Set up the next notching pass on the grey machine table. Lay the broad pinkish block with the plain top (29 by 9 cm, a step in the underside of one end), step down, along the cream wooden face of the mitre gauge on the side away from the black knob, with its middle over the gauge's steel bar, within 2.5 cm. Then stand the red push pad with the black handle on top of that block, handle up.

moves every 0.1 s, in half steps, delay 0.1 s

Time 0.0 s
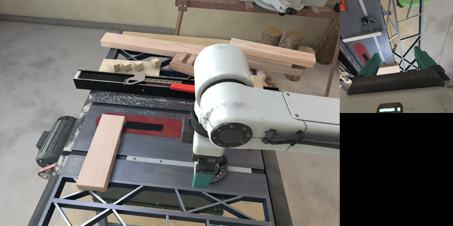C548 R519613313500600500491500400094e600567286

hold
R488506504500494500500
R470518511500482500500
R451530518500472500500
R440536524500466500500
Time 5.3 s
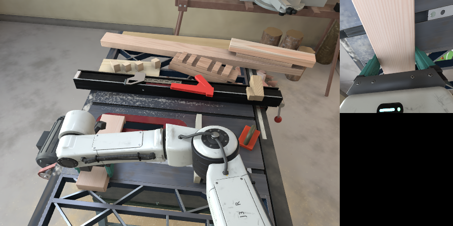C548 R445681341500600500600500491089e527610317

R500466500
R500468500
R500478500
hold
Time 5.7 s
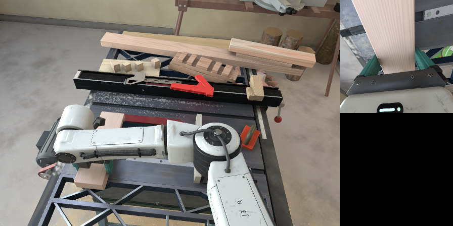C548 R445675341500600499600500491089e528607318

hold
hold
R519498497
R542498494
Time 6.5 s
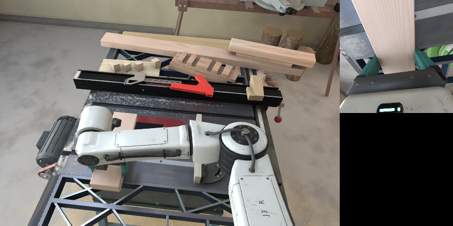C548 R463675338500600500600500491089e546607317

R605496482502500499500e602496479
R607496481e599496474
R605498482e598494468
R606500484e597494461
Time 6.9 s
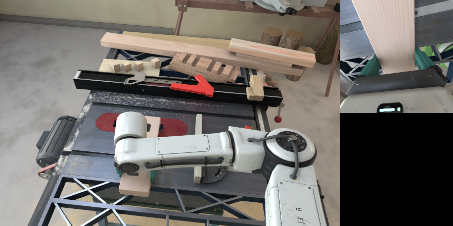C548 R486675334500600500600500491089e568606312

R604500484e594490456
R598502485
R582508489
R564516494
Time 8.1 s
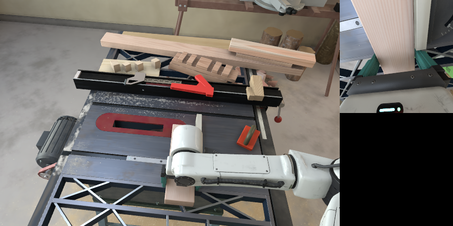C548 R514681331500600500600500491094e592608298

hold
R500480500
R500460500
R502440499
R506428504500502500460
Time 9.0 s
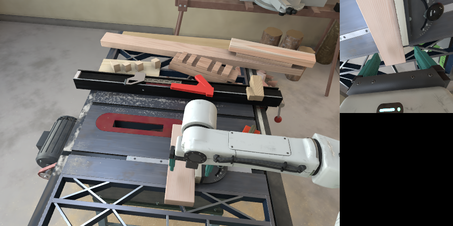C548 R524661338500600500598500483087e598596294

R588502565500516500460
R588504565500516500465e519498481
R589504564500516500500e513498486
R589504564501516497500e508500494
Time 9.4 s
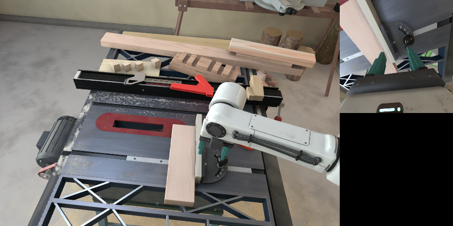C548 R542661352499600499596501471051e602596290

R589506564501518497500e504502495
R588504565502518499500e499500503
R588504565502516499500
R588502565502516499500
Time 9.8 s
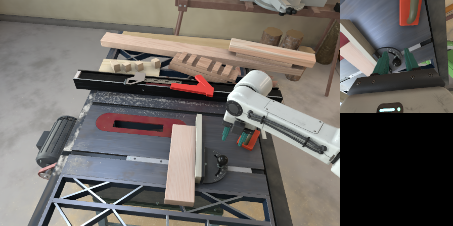C548 R561663366500600500591500459043e601597291

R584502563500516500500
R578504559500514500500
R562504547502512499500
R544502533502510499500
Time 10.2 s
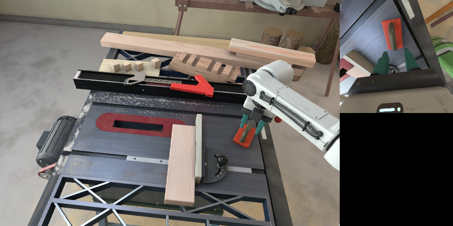C548 R578664379499600499586500449043e597599295

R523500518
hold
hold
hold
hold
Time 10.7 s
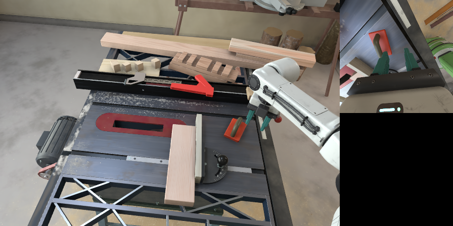C548 R581664381500600500585500447043e595599296

R486500512e485492514
R470500524500498500500
R454502537
R449510542500498500500
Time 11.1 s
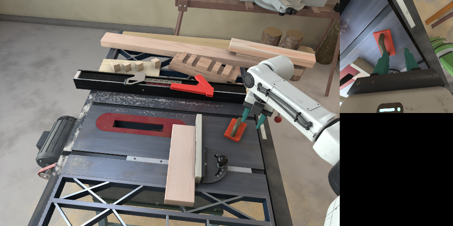C548 R575664385500600500585500448043e590599301

R462532531
R481550516502498499500
R494550505
R496536502
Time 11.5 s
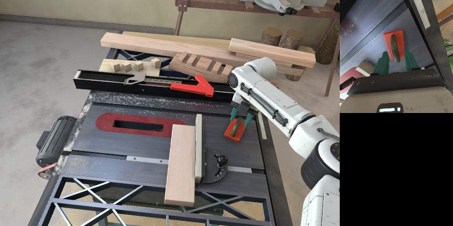C548 R570673390500600500586500449043e582604305

R500520500500500500500
hold
hold
R499500498500500500460
R500500500500500500460
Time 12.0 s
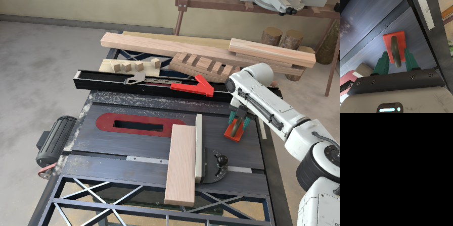C548 R570675390500600500586500449043e582606305

R500500500500500500460
hold
hold
R500498500500500500463
hold
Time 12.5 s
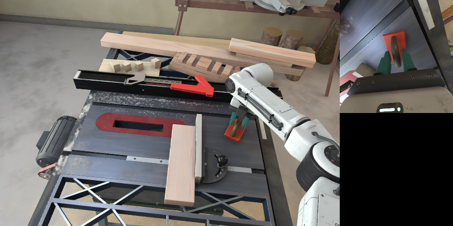C548 R570675390500600500586500449023e582606305

hold
hold
hold
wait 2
R500478500e504482498
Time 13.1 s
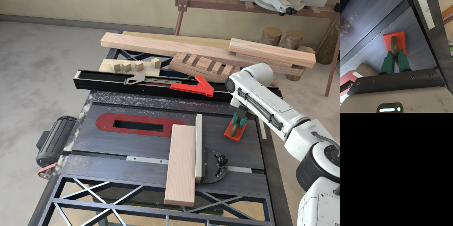C548 R569675390500600500586500449017e582606305

R500454500e507468496
R502432499e508462498
R502424499e507458496
R500432500
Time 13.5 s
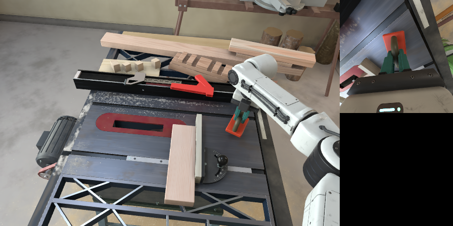C548 R570661390500600500586500449017e583598305

R500450500
R500474500
hold
hold
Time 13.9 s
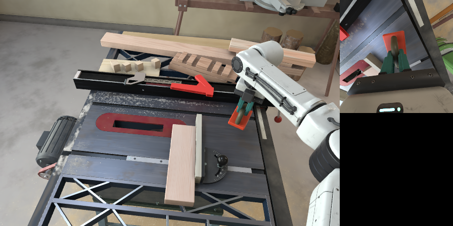C548 R570656390500600500586500449017e583595305

R482498487500496500500
R458498470500490500500
R436496454500484500500
R421498446500482500500e527490479
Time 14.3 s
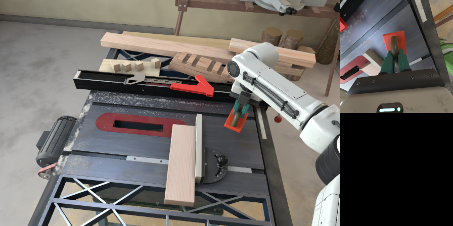C548 R562656384500600500589500455017e588595302

R413498439500480500500e519488488
R410498438498480501500e512490489
R409498437498478501500
R409498437498478501500
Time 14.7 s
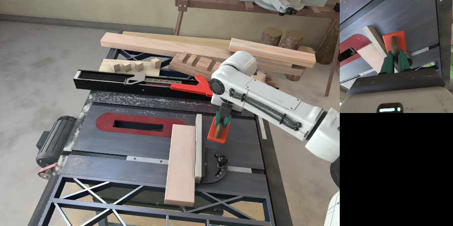C548 R543656371501600500595500469017e591593300

R410496438498480501500
R410498438498480501500
R411504440500478500500e480496515
R417514444500480500500e479500515
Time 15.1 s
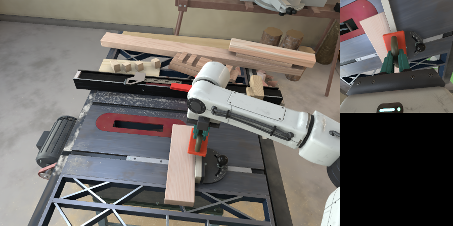C548 R524656358501600500599499484017e589593302

R444534461498486501500
R473548482499492503500
R493542495
R499528498500500500526
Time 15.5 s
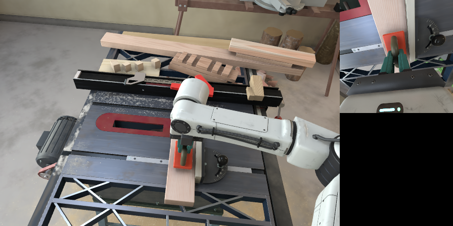C548 R516664352500600500600500491017e586598303

R500514500
hold
hold
hold
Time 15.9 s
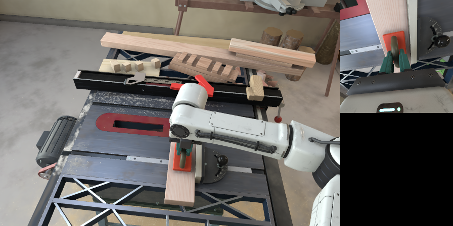C548 R516666352500600500600500491033e586599303

hold
hold
hold
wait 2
R500482500500500500540
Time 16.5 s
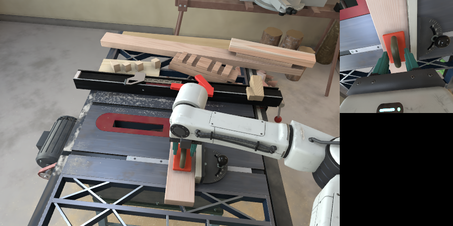C548 R516666353500600500600500491043e586599303

R500462500500500500540
R502440499500500500540
R501428497500500500540e503450496
R500422500500500500540
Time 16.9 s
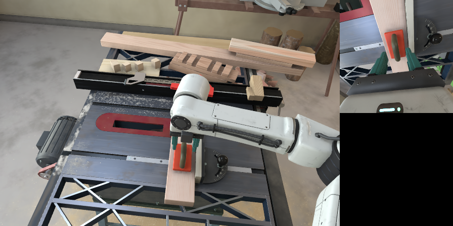C548 R516655352500600500600500491060e587592303

R498426501500500500534
R500442500
R499460498
R500478500
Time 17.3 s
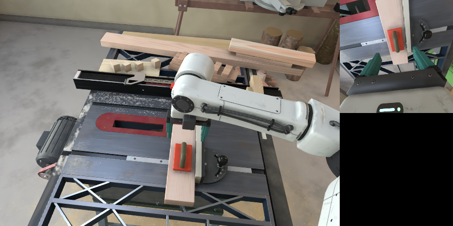C548 R516641352500600500600500491094e586585302

hold
hold
hold
hold
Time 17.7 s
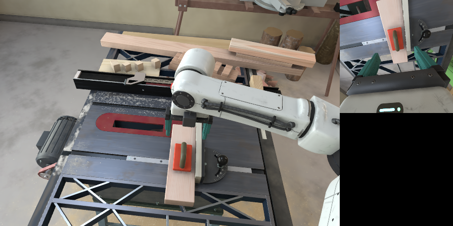C548 R516641352500600500600500491094e586585302

hold
hold
hold
hold
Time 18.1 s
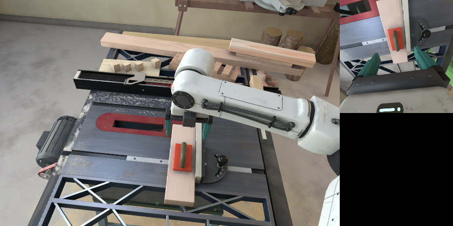C548 R516641352500600500600500491094e586585302

hold
hold
hold
hold
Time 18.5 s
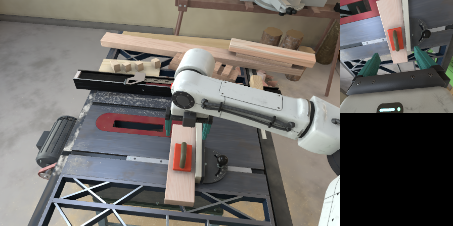C548 R516641352500600500600500491094e586585302

done
